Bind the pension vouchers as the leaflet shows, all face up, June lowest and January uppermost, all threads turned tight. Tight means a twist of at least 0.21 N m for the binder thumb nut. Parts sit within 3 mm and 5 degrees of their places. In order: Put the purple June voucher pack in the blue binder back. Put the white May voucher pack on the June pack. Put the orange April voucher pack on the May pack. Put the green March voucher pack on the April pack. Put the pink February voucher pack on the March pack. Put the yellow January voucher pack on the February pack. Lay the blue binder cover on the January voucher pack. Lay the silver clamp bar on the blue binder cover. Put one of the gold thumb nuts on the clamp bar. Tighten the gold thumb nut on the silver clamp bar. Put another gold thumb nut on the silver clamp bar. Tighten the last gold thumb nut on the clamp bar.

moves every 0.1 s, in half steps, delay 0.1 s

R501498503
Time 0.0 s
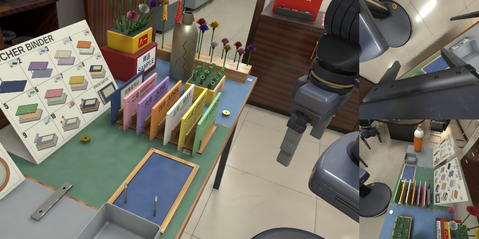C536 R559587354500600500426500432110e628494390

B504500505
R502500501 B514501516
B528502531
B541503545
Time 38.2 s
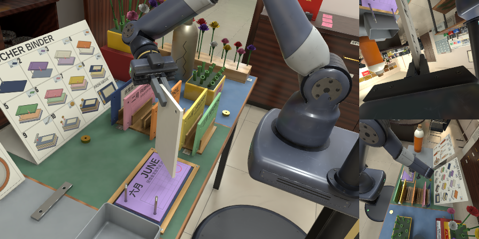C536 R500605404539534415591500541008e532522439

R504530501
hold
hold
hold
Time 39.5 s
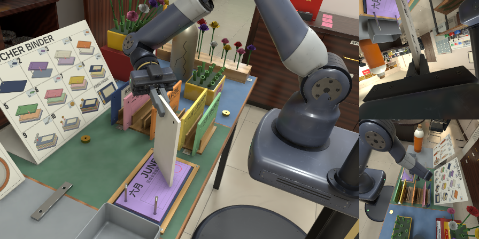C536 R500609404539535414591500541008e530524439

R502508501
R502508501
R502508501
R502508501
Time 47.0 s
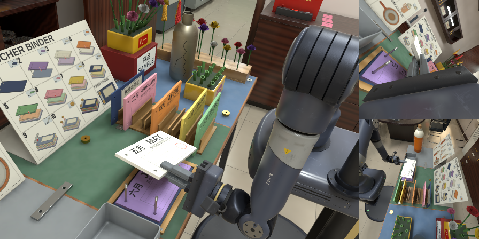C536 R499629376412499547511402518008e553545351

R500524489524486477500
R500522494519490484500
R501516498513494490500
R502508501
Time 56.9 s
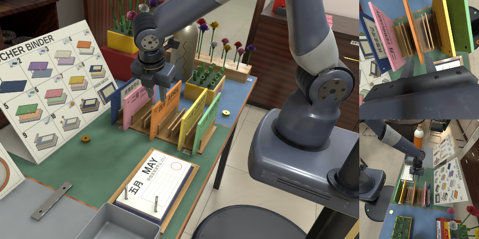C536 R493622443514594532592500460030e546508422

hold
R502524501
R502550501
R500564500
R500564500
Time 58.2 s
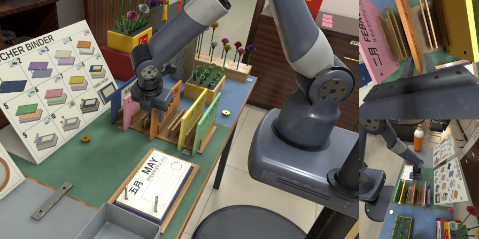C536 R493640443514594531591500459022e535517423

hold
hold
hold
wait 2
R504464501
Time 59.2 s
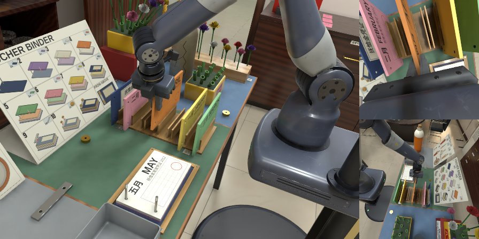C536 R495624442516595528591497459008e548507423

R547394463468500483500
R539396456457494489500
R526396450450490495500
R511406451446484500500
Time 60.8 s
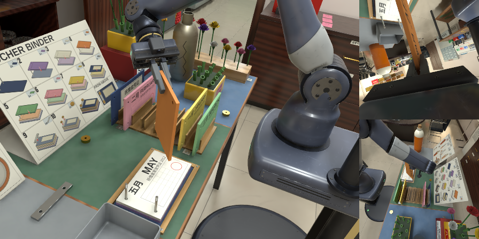C536 R499599406536543417592496538008e536518438

R508548490486496498500
R506526496
hold
hold
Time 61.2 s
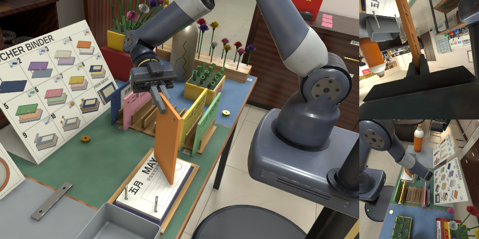C536 R500607404539534414591500541008e531523439

hold
R502500501
R502504501499500502500
R502508501
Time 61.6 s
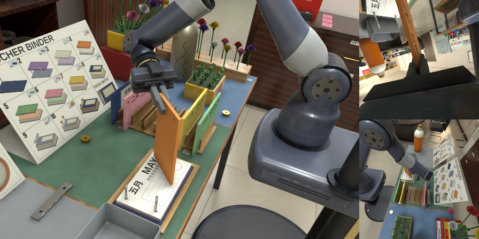C536 R500608404539534414591500541008e531523439

R502508501
R502508501
R502498501
hold
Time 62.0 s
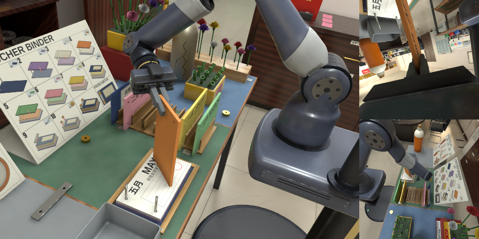C536 R500608404538534414591501541008e531524439

hold
hold
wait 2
R502498501500500500518
hold
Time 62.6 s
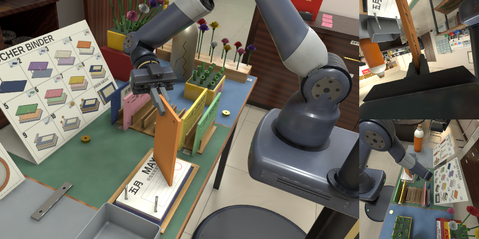C536 R500608404538534414591500541013e531524439

hold
hold
R504500501506500502500
R504504500522500509500
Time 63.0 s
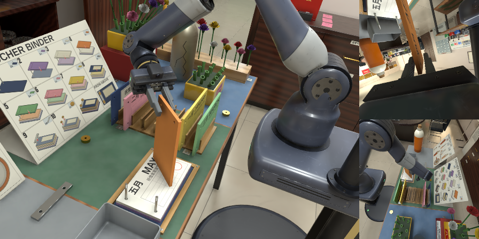C536 R500608404538536415591500541026e531523439

R503504497538500518500
R504506495551500523500
R506508496557500525500
R505506498558500528500
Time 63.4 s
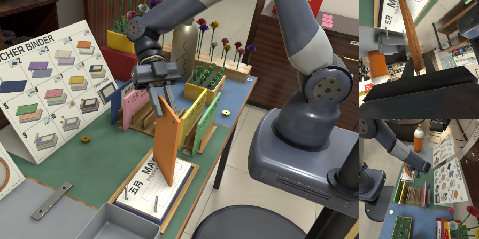C536 R500610403530569434591499541026e543511431

R505506498558500528500
R503504497559500526500
R504504495559500526500
R506502496557500525500
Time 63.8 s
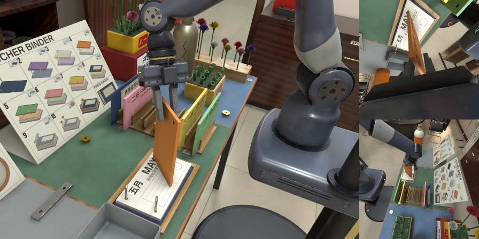C536 R501611402513595471591499541026e558501420

R505502498555500524500
R503500497551498523500
R503500497549498522500
R503500497547500523500
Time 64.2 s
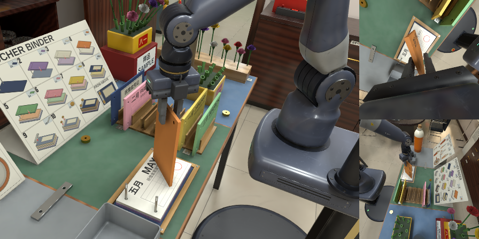C536 R501612401496599510591499541026e566498412

R503502497547500523500
R504504495547500521500
R504504495549500522500
R504502495552500525500
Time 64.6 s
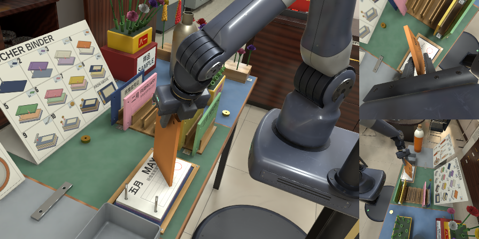C536 R502613399480587545591499541026e565500402

R505500493556500527500
R504498491558500528500
R504498489558500528500
R507500488558500528500
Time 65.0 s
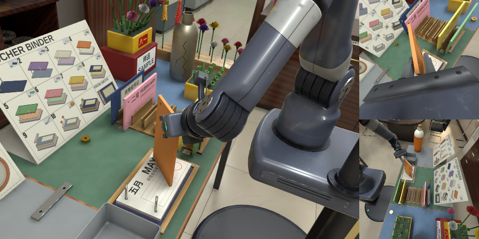C536 R503613396466555576591500541026e558510384

R507500488556500527500
R507500488553500523500
R507500488546500521500
R507500492536500517500
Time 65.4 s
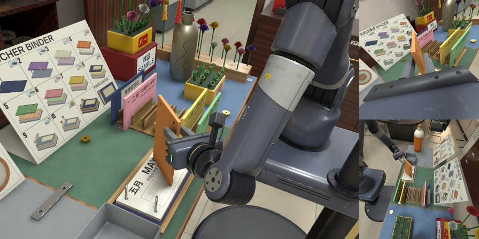C536 R505613393459514590591500541026e551527366

R507500494525500512500
R503500497513502505500
hold
R500500504500500500500
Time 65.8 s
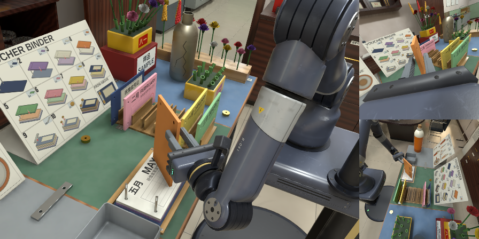C536 R505613392459501591591500541026e549534362

hold
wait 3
R499498502
hold
hold
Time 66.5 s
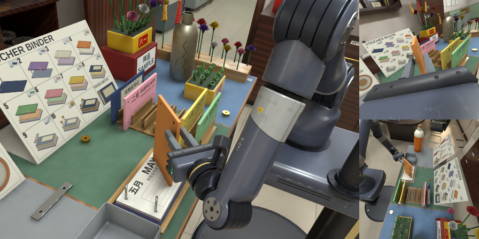C536 R505613392459501591591500541026e549533362

R501500503500500500474
hold
hold
hold
hold
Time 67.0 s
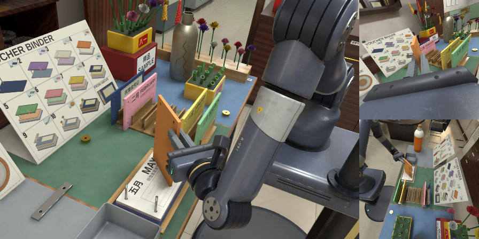C536 R505613392459501591591500541008e549534362

hold
hold
R500488500507496494500
R499478497515492484500
R499486493523486475500
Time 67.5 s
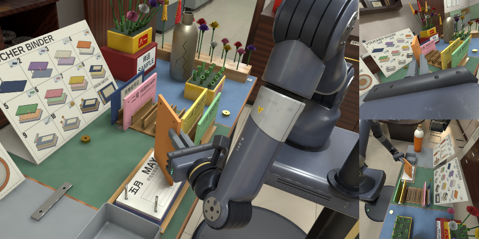C536 R505612392457499590590495543008e550533362

R496504490532480468500
R495516485539476462500
R494522483539476462500
R494526478541478463500
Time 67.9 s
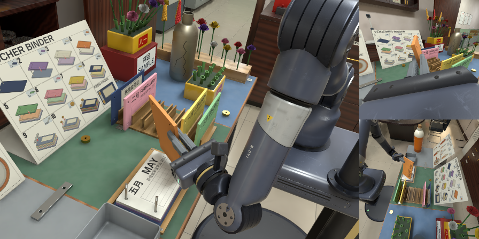C536 R504613389442490581577461550008e551537358

R493528475542478461500
R491530475540478460500
R489532474537478461500
R491534475538480459500
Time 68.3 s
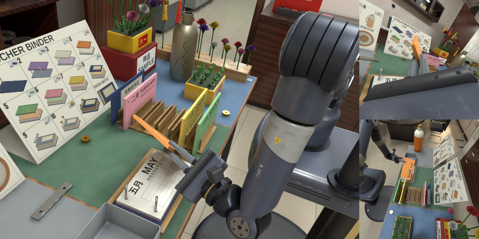C536 R502620383426488566551426544008e552544353

R492532477538480459500
R496530479538478459500
R497530480537480461500
R499528482535482467500
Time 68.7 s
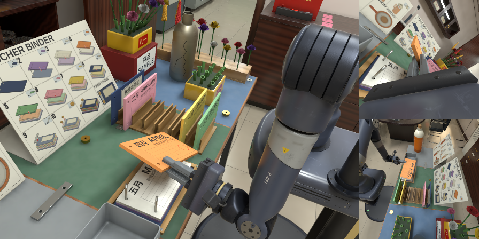C536 R500627378414496550519405525008e554545351

R501526487530484473500
R501524492523486481500
R502524494517490485500
R501516498
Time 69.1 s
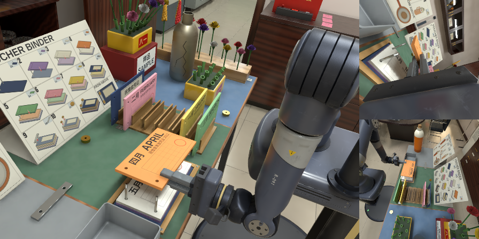C536 R500633375408503540499400505008e554547350

R502504501503498497500
hold
hold
hold
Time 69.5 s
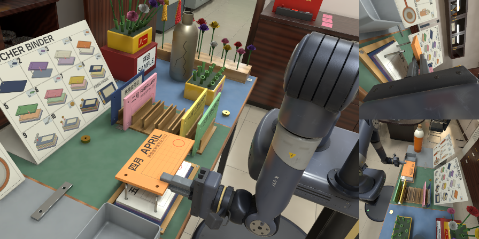C536 R500635375408505539496400502008e554547350

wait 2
R500500500
R500504500
R502506501
R502508501
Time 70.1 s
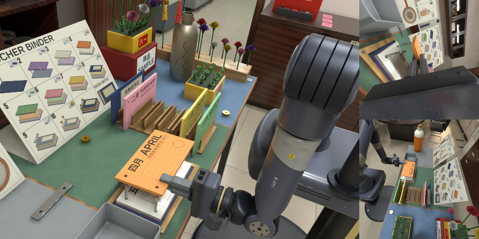C536 R500636374408505539496400502008e554548350

R501508498
R501508498
R502508501501502503500
R502508501
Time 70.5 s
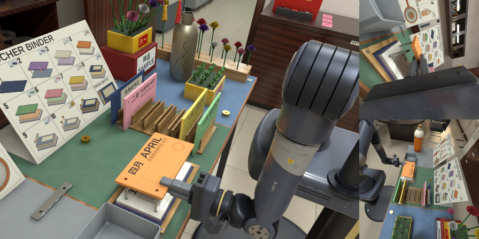C536 R500638374408504539496400502008e553551348

R499506502
R499504504
R499504502
hold
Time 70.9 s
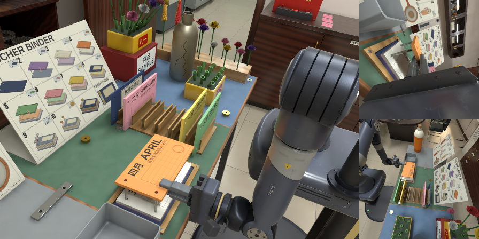C536 R500640374408504540497400502008e553552348

R503502499
hold
R504500501
R502500505
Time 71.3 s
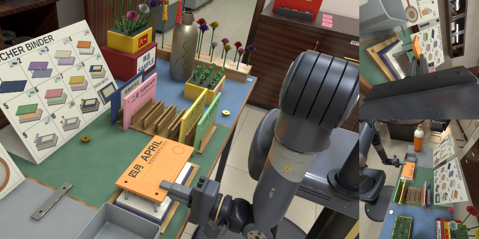C536 R500640374408504540497400502008e553553348

R500500504
R497502503
R497502501
R498504499
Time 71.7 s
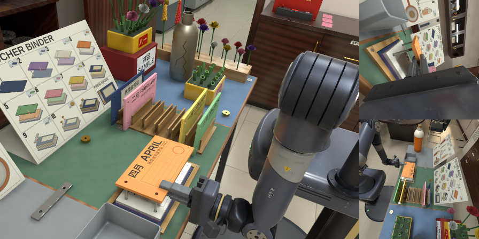C536 R500641374408504540497400502008e553554348

R499504497
R502502501
R503502503
R502504505
